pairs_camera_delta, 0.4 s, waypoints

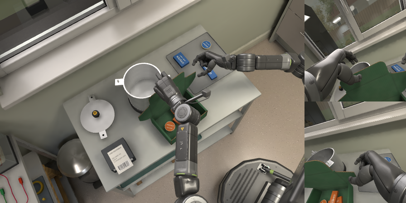R 203 -147 1220, -65 51 56, -32 -86 40, 30, tips 15 16 125, 15 77 125, 6 44 74, -10 40 66, -22 39 60. L 56 -75 1095, -8 -17 98, 59 79 18, 43, tips 15 -17 124, 24 -76 125, 7 -76 125, -10 -40 66, -21 -39 59. Base. Camera 1294, -10 -38 -92

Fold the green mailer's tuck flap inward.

R: position x=+0 y=+0 z=+0 grip=+1 thumb thumb_x=+0 thumb_y=+0 thumb_z=+0 index index_x=+0 index_y=+0 index_z=+0 middle middle_x=+0 middle_y=+0 middle_z=+0 ring ring_x=+0 ring_y=+0 ring_z=+0 little little_x=+0 little_y=+0 little_z=-1 | L: position x=+1 y=+4 z=+9 rotation rx=+0.0 ry=+0.0 rz=+0.1 grip=-10 thumb thumb_x=+0 thumb_y=-5 thumb_z=+0 index index_x=+0 index_y=+6 index_z=+0 middle middle_x=+0 middle_y=+6 middle_z=+0 ring ring_x=+0 ring_y=+0 ring_z=+0 little little_x=+0 little_y=+0 little_z=+0 | base forward=+0 left=+0 turn_left=+0.0
